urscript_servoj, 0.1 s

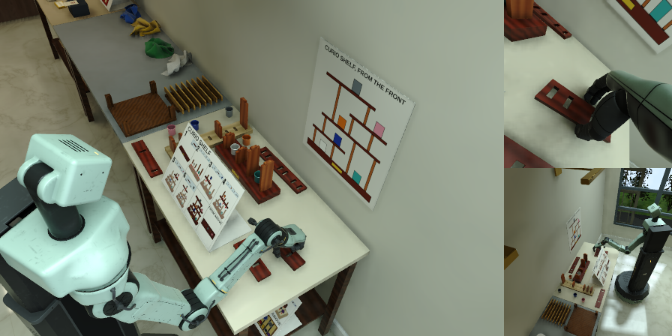R joints -69 21 99 -1 -83 1, 285 584 799, 0 0 -100, 38 93 0, 63, tips 20 16 148, 31 98 150, 8 97 150, -14 48 80. Torso joints 543. Base. Camera 564 -245 2111, -33 61 -72, 86 50 4
servoj([-1.2053, 0.3667, 1.7248, -0.0129, -1.4485, 0.0214])
rq_move(117)
set_thumb([0.020, 0.016, 0.148])
set_index([0.031, 0.098, 0.150])
set_middle([0.008, 0.097, 0.150])
set_ring([-0.014, 0.048, 0.080])
set_torso([0.543])
set_base([0.000, 0.000, 0.0000])

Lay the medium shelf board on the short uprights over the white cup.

servoj([-1.2054, 0.3650, 1.7216, -0.0130, -1.4436, 0.0216])
rq_move(134)
set_thumb([0.019, 0.019, 0.148])
set_index([0.031, 0.094, 0.150])
set_middle([0.008, 0.092, 0.150])
set_ring([-0.014, 0.049, 0.080])
set_base([0.000, 0.000, -0.0002])
